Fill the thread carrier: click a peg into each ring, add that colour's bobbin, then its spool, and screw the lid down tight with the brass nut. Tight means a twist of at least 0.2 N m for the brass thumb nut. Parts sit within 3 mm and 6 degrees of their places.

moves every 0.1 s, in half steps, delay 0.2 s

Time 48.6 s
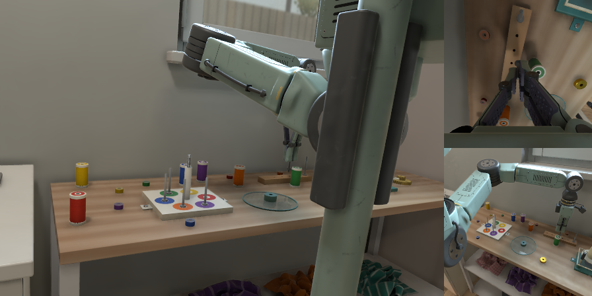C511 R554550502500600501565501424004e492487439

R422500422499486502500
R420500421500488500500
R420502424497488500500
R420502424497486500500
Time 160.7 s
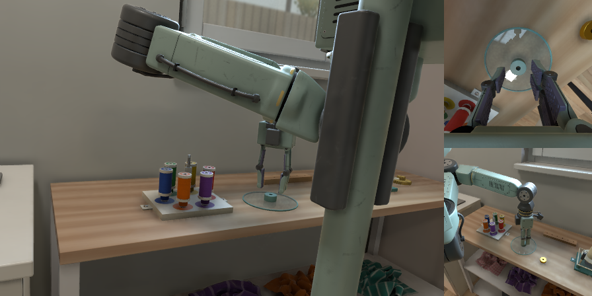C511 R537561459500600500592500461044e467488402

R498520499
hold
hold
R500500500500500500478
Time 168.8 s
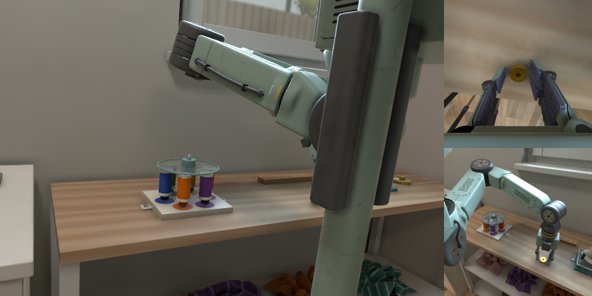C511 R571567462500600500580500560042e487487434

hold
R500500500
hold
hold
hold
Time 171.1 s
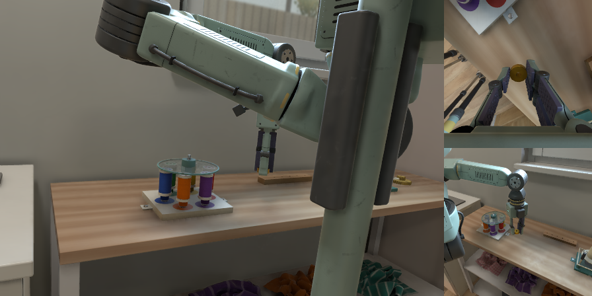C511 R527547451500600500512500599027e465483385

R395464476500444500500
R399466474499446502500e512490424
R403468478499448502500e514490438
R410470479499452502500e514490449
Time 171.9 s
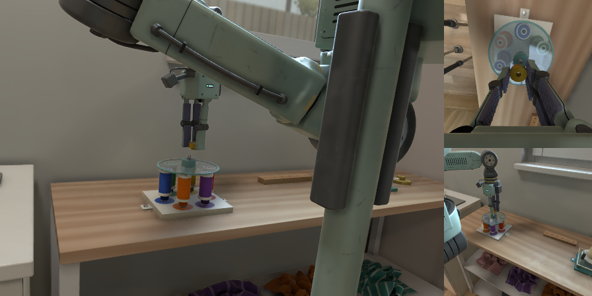C511 R488535441501600500443500582027e468479353

hold
hold
R500506500
R500512500
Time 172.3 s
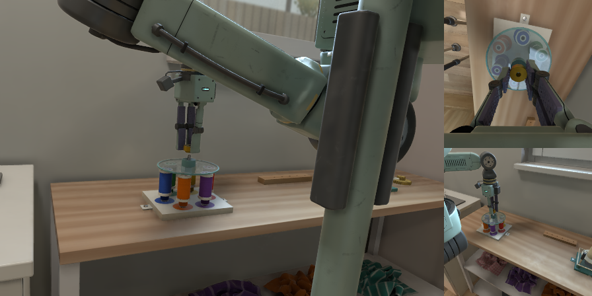C511 R486536441500600500440500580027e468480353

R500516500
R502514501
hold
R500502500
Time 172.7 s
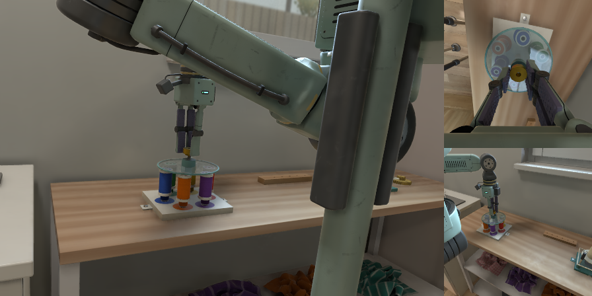C511 R486538441500600500440500580027e468480353

hold
hold
R500502500500544500500
R500502500500590500500
R500502500500614500500
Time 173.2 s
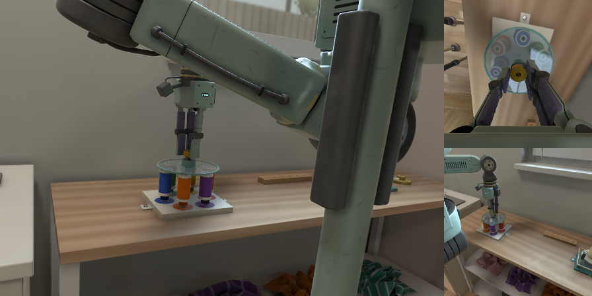C511 R486539441500600500442500581027e468481353

R500502500500616500500
R502502501500618500500e482552511
R502502501500616500500e489532507
R502502501501618498500e496516502
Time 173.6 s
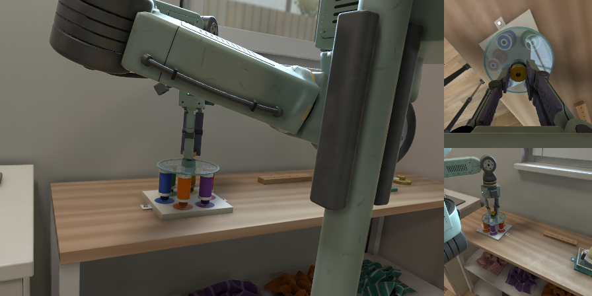C511 R486539441500600500515500599027e465488354

R502502501500616500500e497510503
R502502501500616500500e500500500
R502502501500616500500
R502500501500618500500e501494498
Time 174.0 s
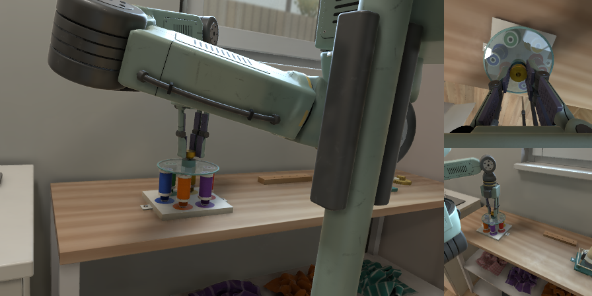C511 R486539441499600500582501557027e463493355

R502500501498616499500e499502502
R503500500498614499500e501494498
R503500500498616499500e498502499
R503500500501614498500e503494497
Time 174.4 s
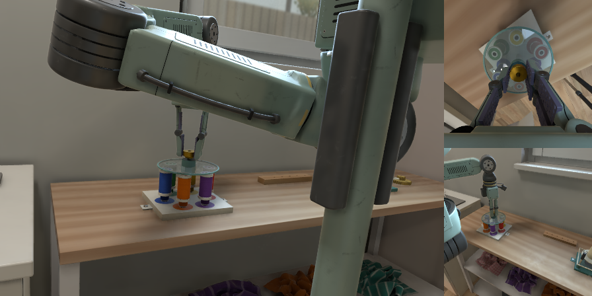C511 R486539441499600500598501479027e463493355

R503500500498616499500e500498500
R503500500498614499500e499502502
R503500500498616499500e500498500
R504500498498616499500
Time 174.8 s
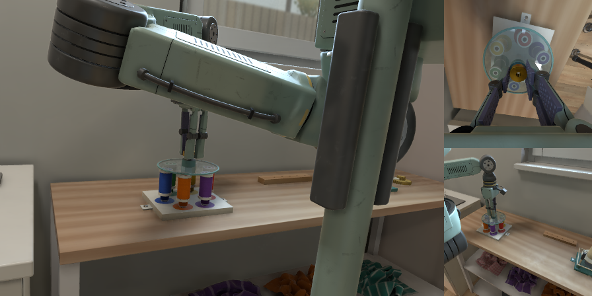C511 R486539441499600500553501415027e464492355

R504500498500618500500e501496498
R503500497498614499500e499504502
R503500497498614499500e501494498
R501500498498616499500e499504502
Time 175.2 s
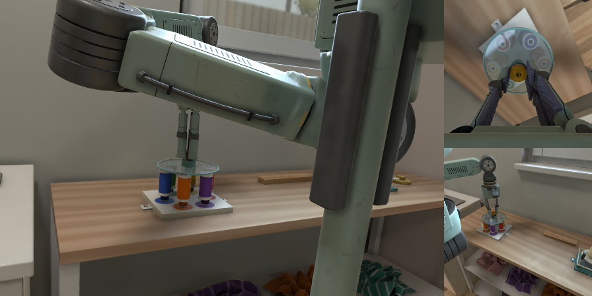C511 R486539441500600501475501403027e463493355

R501500498500614500500e499504502
R501500498500616500500e501496498
R501500498500610500500
R501500498500570500500
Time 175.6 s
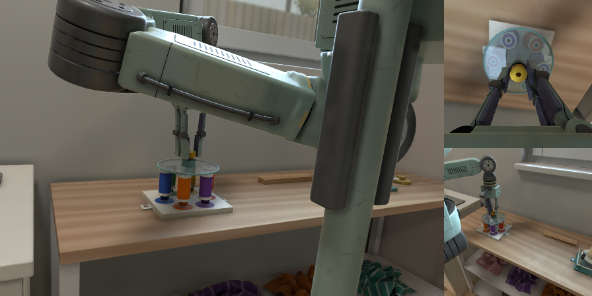C511 R486539441500600501413500451027e463494355

R501500498500530500500
hold
hold
R498500499500500500510
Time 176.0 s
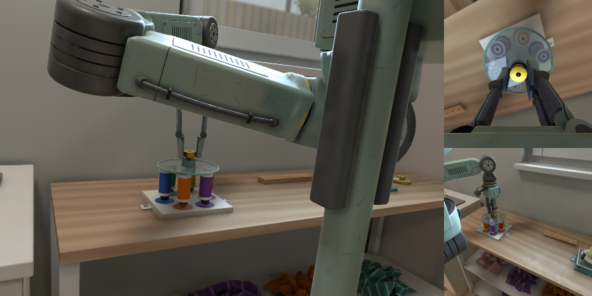C511 R486539441500600501400500491027e463495355

R498500499500492500507
R498500499500452500500
R500500500498410499500e511462493
R500498500498386499500
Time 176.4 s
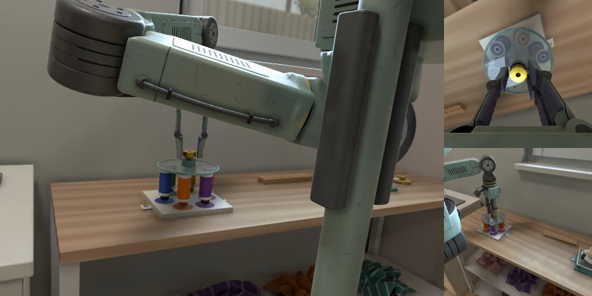C511 R486539441500600501401500487034e463495355

R499498502499382502500
R500500500500382500500
R500500500500382500500e511470493
R500500500500380500500e507482495
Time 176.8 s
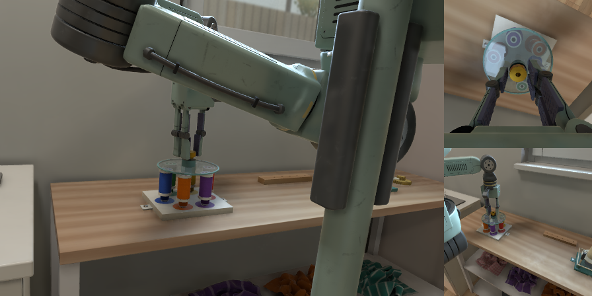C511 R486539441500600500438500421034e465486354

R499500502500384500500e501498498
R500500500500382500500e501498498
R500500500500382500500e500502500
R500500500500384500500e501496498
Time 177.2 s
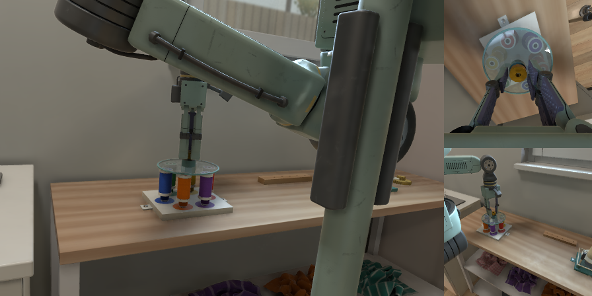C511 R486539441500600500517500401034e467482353

R500500500500382500500e500502500
R500500500500382500500e501496498
R500500500500384500500e500500500
R500500500500382500500e501496498
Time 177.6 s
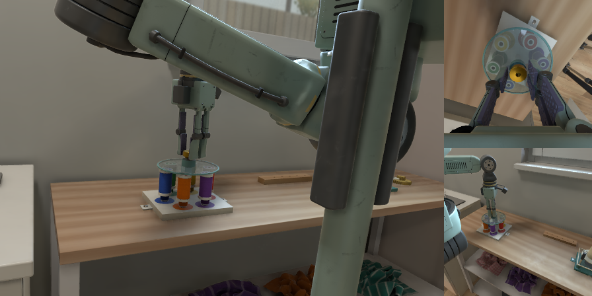C511 R486539441500600500584500446034e467482353

R500500500500382500500e496512502
R498500499500384500500e501500498
R500500500500384500500e499504502
R500500500500382500500e503492500
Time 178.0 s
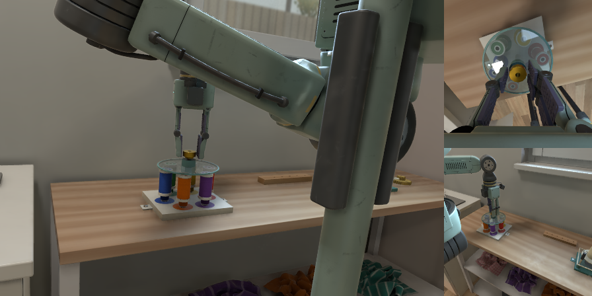C511 R486539441500600500597500526034e467482353

R500500500500382500500e499504502
R500500500500382500500e503494500
R500500500500382500500e499504502
R500500500498384499500e503492500
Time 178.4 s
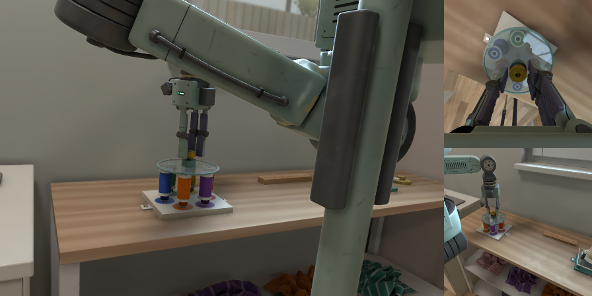C511 R486539441500600500546500589034e467482353

R500500500498384499500e499502502
R500500500500382500500e504490498
R500500500500390500500
R500500500500428500500
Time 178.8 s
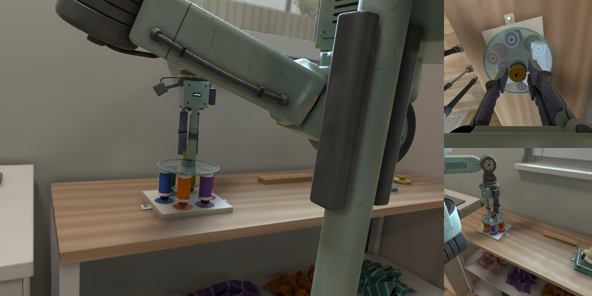C511 R486539441500600500465500594034e467481353

hold
R500500500500496500500
R500500500500500500485
hold
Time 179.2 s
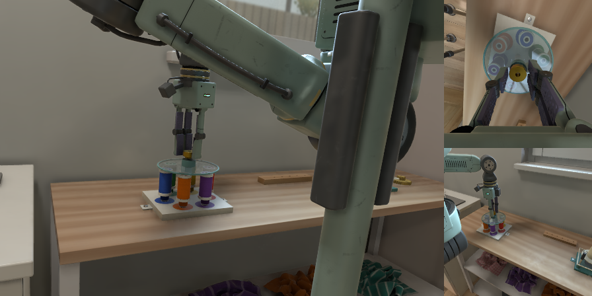C511 R486539441500600500430500571034e469477352

R500500500
hold
hold
hold
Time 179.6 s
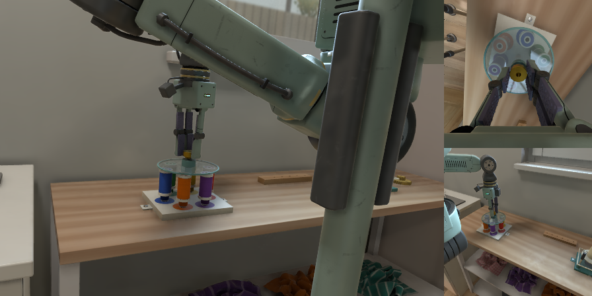C511 R486539441500600500430500571028e469477352

R499500502500508500500
R499500502500546500500
R499500502500590500500e480544504
R499500502500614500500
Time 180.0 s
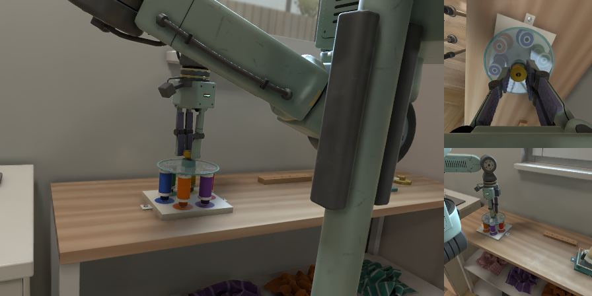C511 R486539441500600500433500574027e469477352

R499500502500620500500
R499500502500622500500
R499500502500620500500
R499500502501620498500e490532505
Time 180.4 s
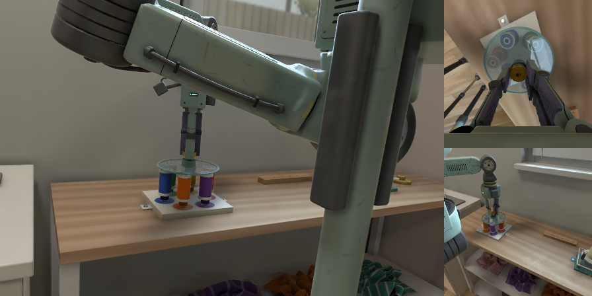C511 R486539441500600500504500600027e466486354

R499500502501620498500e495518503
R500500503500618500500e496510505
R500500503502620501500e500500500
R502500501501618498500e500502497
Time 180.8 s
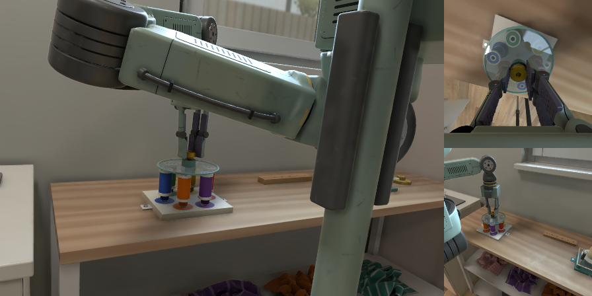C511 R486539441500600500577500563027e463492355

R502500501501620498500e503492497
R502500501501620498500
R502500501501618498500e501498498
R502498501500618500500
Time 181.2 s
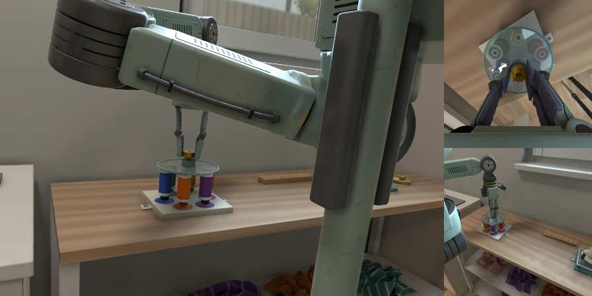C511 R486540441500600500599500485027e463492355

R500498500500620500500e501496498
R500498500500620500500e500500500
R501498498500618500500e503490497
R501498498500618500500e501496498
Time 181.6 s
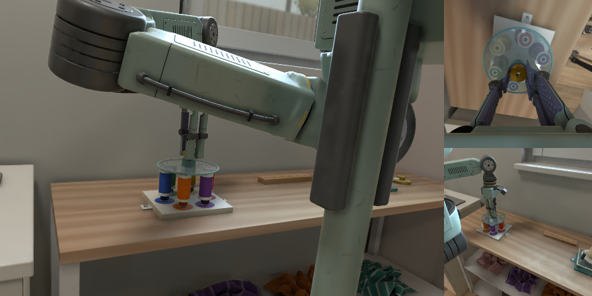C511 R486540441500600500555500416027e463494355

R501498498500618500500e499506502
R501498498500620500500e500502500
R500498500498618499500e497506503
R498498499500618500500e503492500
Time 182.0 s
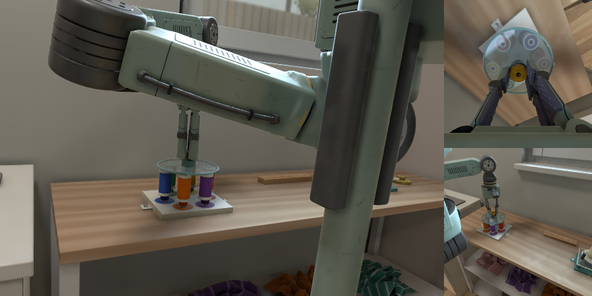C511 R486540441500600500475500403027e463493355

R498498499500620500500
R498498499500618500500e495520506
R498498499500608500500
R498498499500570500500
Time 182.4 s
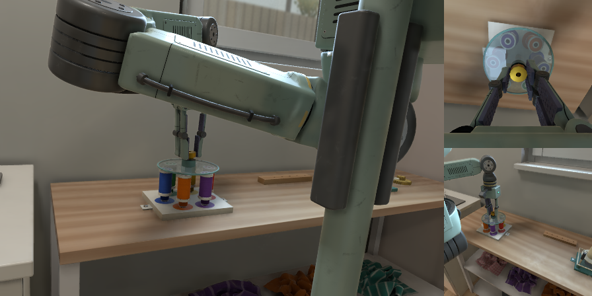C511 R486540441500600500411500454027e463494355

R498498499500530500500
hold
hold
R498500499500498500510
